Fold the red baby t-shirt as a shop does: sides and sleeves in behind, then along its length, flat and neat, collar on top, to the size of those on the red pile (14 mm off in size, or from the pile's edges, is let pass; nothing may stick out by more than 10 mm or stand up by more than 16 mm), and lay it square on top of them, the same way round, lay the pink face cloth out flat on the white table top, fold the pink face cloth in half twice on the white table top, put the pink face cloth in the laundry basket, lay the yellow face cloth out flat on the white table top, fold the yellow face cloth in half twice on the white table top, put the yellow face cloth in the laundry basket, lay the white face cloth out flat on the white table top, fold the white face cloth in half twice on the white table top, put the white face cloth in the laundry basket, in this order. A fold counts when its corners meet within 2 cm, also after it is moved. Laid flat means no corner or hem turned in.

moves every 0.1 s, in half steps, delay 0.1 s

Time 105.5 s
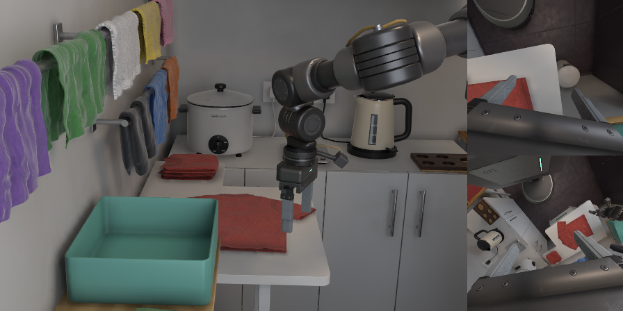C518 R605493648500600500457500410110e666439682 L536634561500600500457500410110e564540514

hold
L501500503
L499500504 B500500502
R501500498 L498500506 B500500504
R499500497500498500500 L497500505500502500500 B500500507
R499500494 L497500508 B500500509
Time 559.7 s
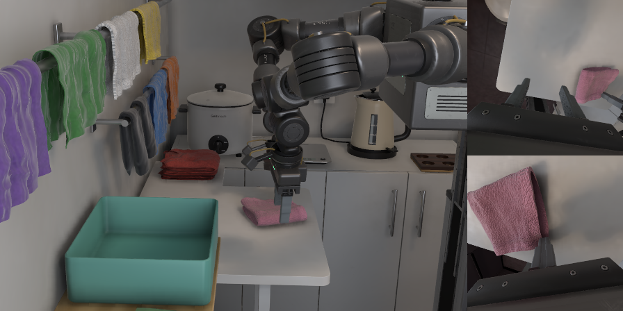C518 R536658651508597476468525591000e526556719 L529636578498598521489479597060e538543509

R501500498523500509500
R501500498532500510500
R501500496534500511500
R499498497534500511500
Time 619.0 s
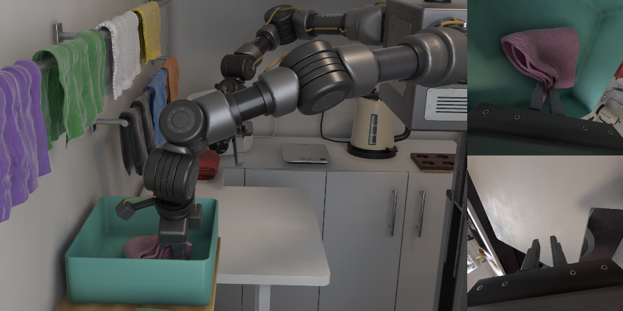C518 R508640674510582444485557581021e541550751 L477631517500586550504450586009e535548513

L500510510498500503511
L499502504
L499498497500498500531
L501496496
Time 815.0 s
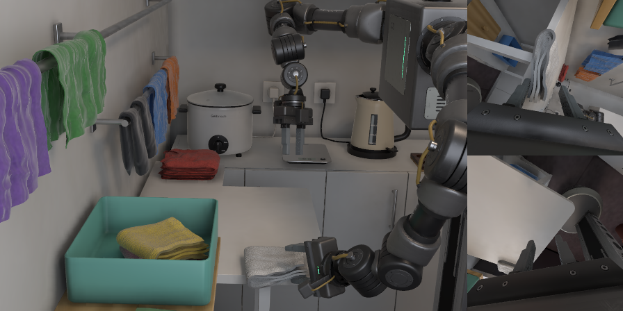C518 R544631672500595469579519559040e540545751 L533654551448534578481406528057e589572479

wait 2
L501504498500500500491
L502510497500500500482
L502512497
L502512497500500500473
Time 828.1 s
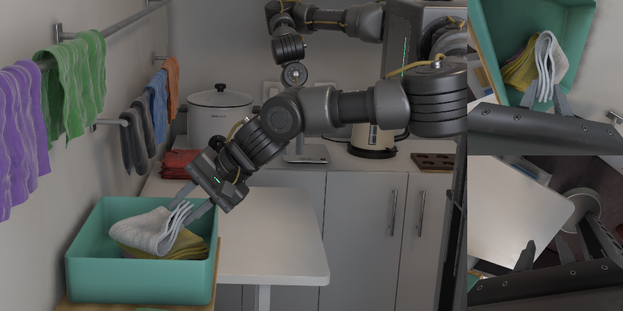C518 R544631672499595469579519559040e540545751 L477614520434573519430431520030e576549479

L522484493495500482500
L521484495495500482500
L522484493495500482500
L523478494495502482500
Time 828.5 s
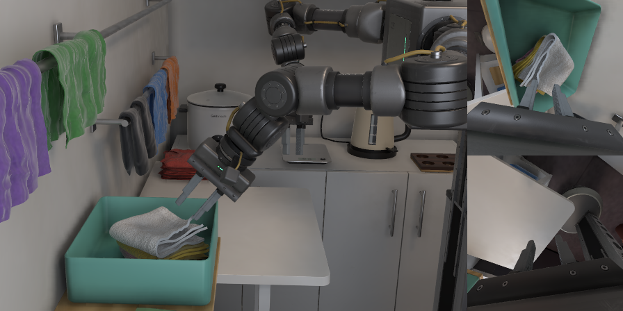C518 R545631672499595469579519559040e540545751 L481611519443581516422441522030e575546480

L525474493496504485500
L523470494496506488500
L522472493496504488500
L515480496
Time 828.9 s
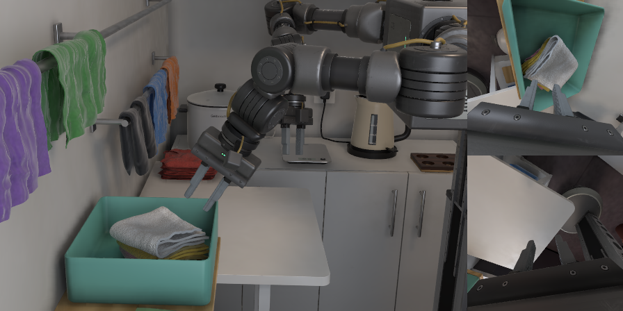C518 R544632672500595469579519559040e540545751 L486606517452586515417450525030e573542480

L506492499498502496500
hold
L500500500
hold
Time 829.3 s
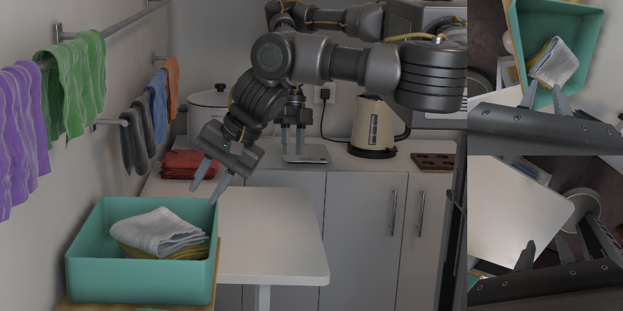C518 R544631672499595469579519559040e540545751 L487603517455588514416453527030e573541480

hold
hold
hold
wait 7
L489500502498494492513
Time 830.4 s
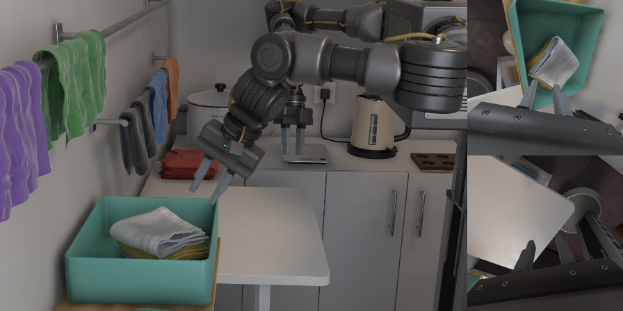C518 R544631672499595469579519559040e540545751 L487604517455588514416453527030e573541480

L481500504497486483526
L472500505496482481500
L472502505495482479526
L473502503495482479500e438474544
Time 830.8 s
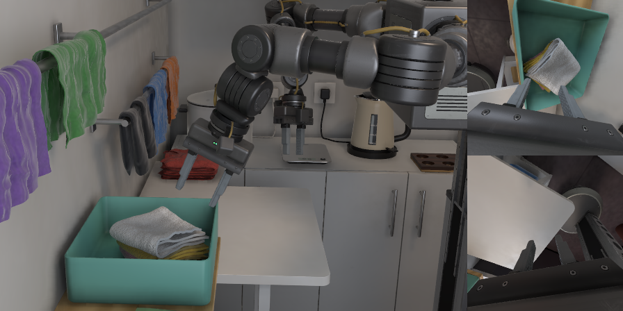C518 R544632672499595469579519559040e540545751 L484604517463593509410462520063e565539485

L479500502496484481500e441466547
L487500501496490488500e464474531
L494498501
L500500500498498499500
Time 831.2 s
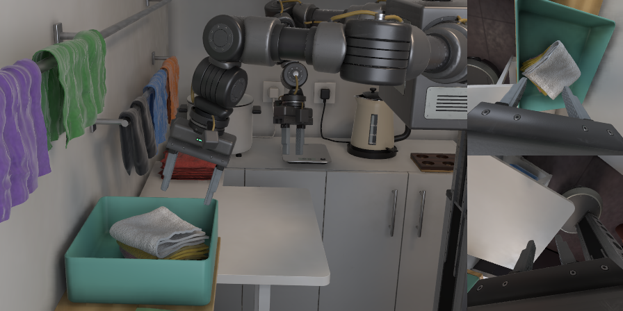C518 R544632672499595469579519559040e540545751 L480604518473596504405473513070e555534492

hold
hold
L500500476e509490494
L500500451e517480490
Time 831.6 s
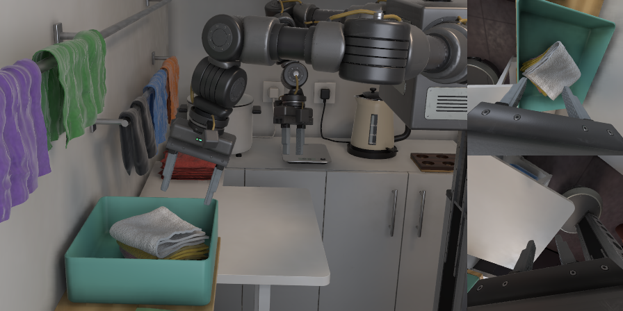C518 R545631672499595469579519559040e540545751 L480604518473596504405473513070e554534493

L500498434e521478488
L500500434e518490488
L498500433e514496490
L498500440499500502500
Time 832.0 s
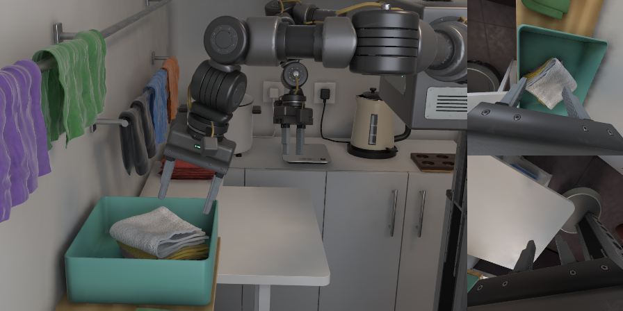C518 R545631672499595469579519559040e540545751 L480604506473596504405473513070e557531491

L499500460
L500498483
L499498497500500500500
hold
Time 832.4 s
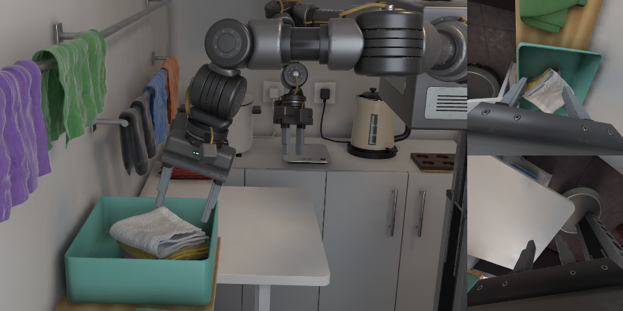C518 R544632672499595469579519559040e540545751 L479604499472596503405472513070e559531490

hold
L502500501500500500540
hold
hold
hold
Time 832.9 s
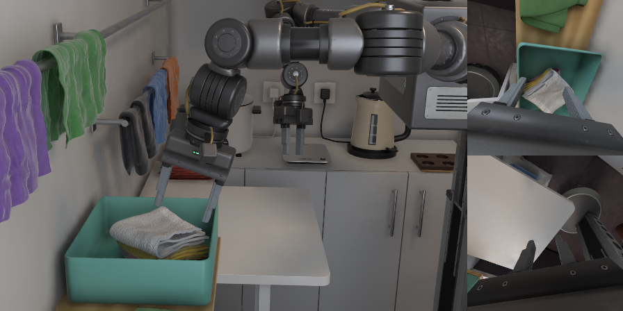C518 R544632672500595469579519559040e540545751 L479604499473596504405472513082e559531490

hold
hold
hold
hold
R500500500500500500535 L519482515501506503500
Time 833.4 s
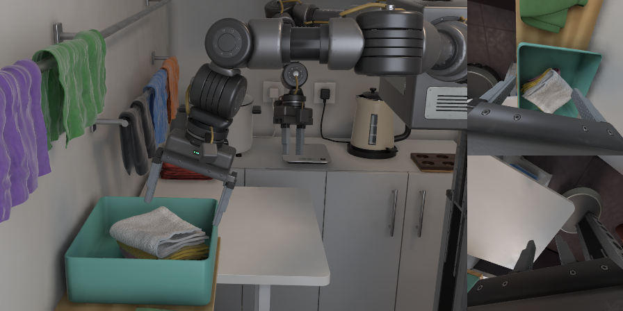C518 R544631672499595469579519559040e540545751 L479604499472596504405472513110e559531490

R500500500500500500540 L538466529501512503500
R502500501500500500540 L553454537501516506500
R503498499500500500540 L556456539502516504500e550478474
R502498501500500500540 L561470542501518503500e549482475
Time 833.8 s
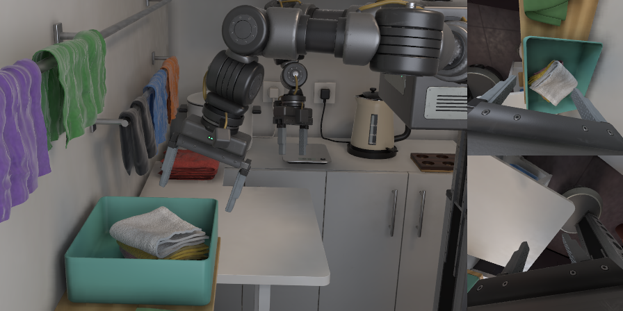C518 R544632672500595469579519559074e540545751 L487598504470595506407470520110e564530486

R500500500500500500529 L563486546500522500500
L566498548501524498500
L568498550501524498500
L571500549501524498500
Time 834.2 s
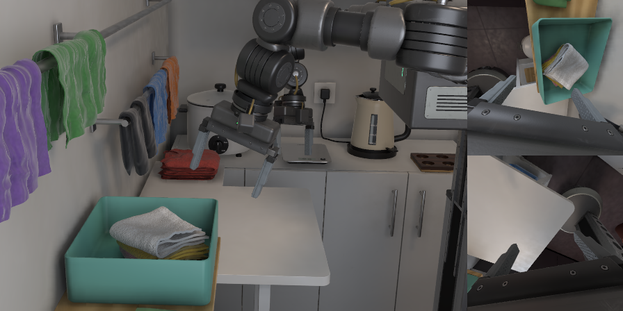C518 R544632672500595469579519559110e540545751 L499595513471595510411469533110e573528482

L569498551500524500500
L569498551501524498500
L568496550501524498500
L568498550501524498500
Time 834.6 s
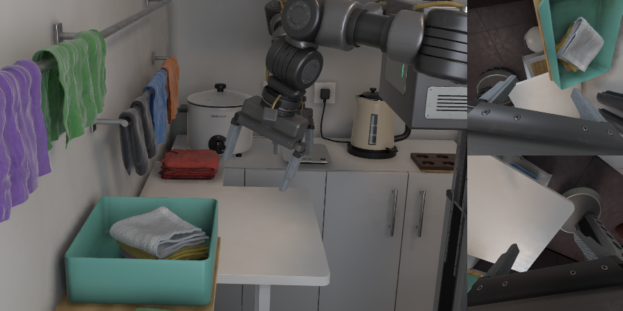C518 R545632672500595469579519559110e540545751 L512594523473595515417469547110e580530478

L565498547500522500500
L544500531501516498500
hold
L502500501501502498500
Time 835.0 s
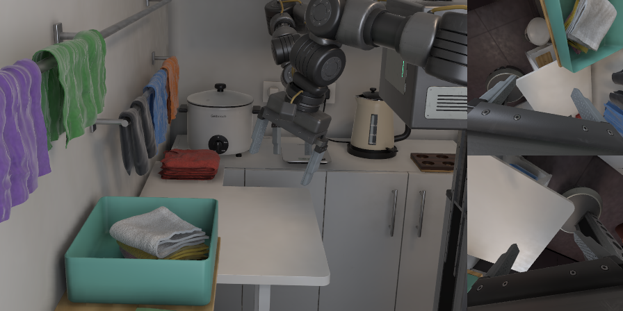C518 R545631672500595469579519559110e540545751 L523594530475595518424469557110e584531477

hold
hold
hold
hold
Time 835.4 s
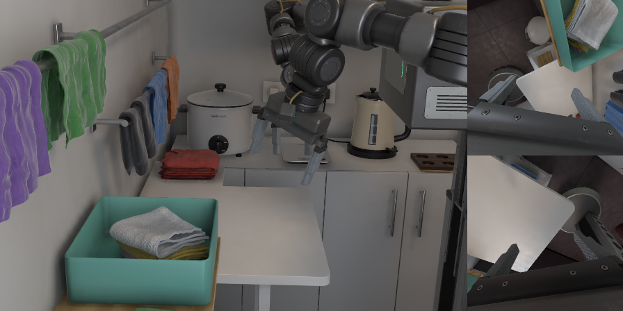C518 R544632672500595469579519559110e540545751 L523594530475595519424469557110e584531477

R502498501
hold
hold
hold
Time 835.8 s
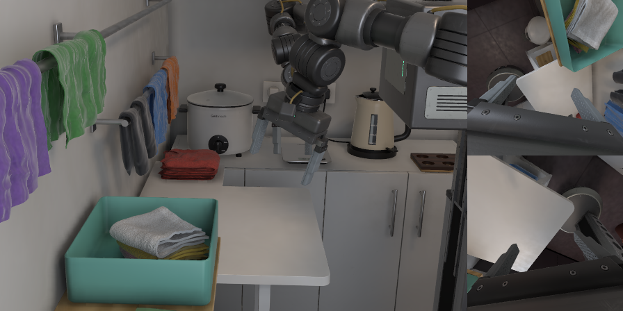C518 R545631672500595469579519559110e540544751 L523594530475595519424469557110e584531477

hold
hold
hold
hold
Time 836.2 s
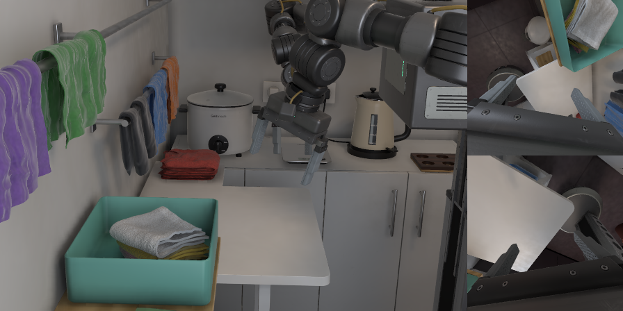C518 R545631672500595469579519559110e540544751 L523594530475595519424469557110e584531477

hold
hold
hold
hold
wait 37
done
